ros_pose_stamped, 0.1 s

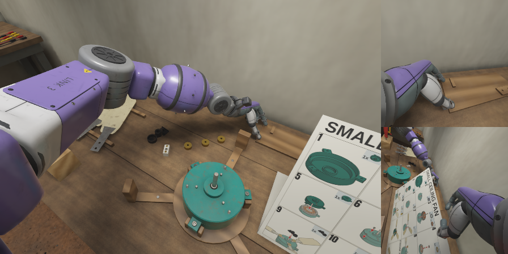R 462 -331 322, 0 0 -100, 61 79 0, 16, tips 17 25 106, 17 69 108, 6 44 74, -10 40 66. L 652 65 25, 0 -65 -76, -100 -1 0, 38, tips 15 -10 126, 15 -83 128, 6 -43 70, -10 -41 62. Base. Head 32 47. Camera 161 43 489, 58 36 -73, 53 -85 0
right_pose: {position: {x: 0.4623, y: -0.3315, z: 0.3218}, orientation: {x: 0.322, y: 0.947, z: 0.002, w: 0.002}}
right_gripper: {position: 0.0158}
right_thumb: {thumb_x: 0.0167, thumb_y: 0.0253, thumb_z: 0.1062}
right_index: {index_x: 0.0173, index_y: 0.0687, index_z: 0.1079}
right_middle: {middle_x: 0.0063, middle_y: 0.0435, middle_z: 0.0740}
right_ring: {ring_x: -0.0099, ring_y: 0.0405, ring_z: 0.0660}
left_pose: {position: {x: 0.6523, y: 0.0652, z: 0.0254}, orientation: {x: 0.666, y: -0.661, z: 0.244, w: 0.246}}
left_gripper: {position: 0.0381}
left_thumb: {thumb_x: 0.0152, thumb_y: -0.0103, thumb_z: 0.1263}
left_index: {index_x: 0.0153, index_y: -0.0832, index_z: 0.1278}
left_middle: {middle_x: 0.0063, middle_y: -0.0435, middle_z: 0.0702}
left_ring: {ring_x: -0.0101, ring_y: -0.0408, ring_z: 0.0617}
base: {forward: 0.0000, left: 0.0000, turn_left: 0.000}
head: {pan: 0.564, tilt: 0.819}

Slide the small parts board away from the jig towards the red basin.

right_pose: {position: {x: 0.4628, y: -0.3318, z: 0.3216}, orientation: {x: 0.322, y: 0.947, z: 0.001, w: 0.001}}
right_gripper: {position: 0.0161}
right_thumb: {thumb_x: 0.0166, thumb_y: 0.0253, thumb_z: 0.1061}
right_index: {index_x: 0.0173, index_y: 0.0686, index_z: 0.1079}
right_middle: {middle_x: 0.0063, middle_y: 0.0431, middle_z: 0.0736}
right_ring: {ring_x: -0.0099, ring_y: 0.0405, ring_z: 0.0661}
left_pose: {position: {x: 0.6518, y: 0.0756, z: 0.0203}, orientation: {x: 0.667, y: -0.662, z: 0.242, w: 0.242}}
left_gripper: {position: 0.0426}
left_thumb: {thumb_x: 0.0152, thumb_y: -0.0023, thumb_z: 0.1243}
left_index: {index_x: 0.0153, index_y: -0.0932, index_z: 0.1258}
left_middle: {middle_x: 0.0063, middle_y: -0.0435, middle_z: 0.0742}
left_ring: {ring_x: -0.0100, ring_y: -0.0398, ring_z: 0.0658}
base: {forward: 0.0000, left: 0.0001, turn_left: 0.000}
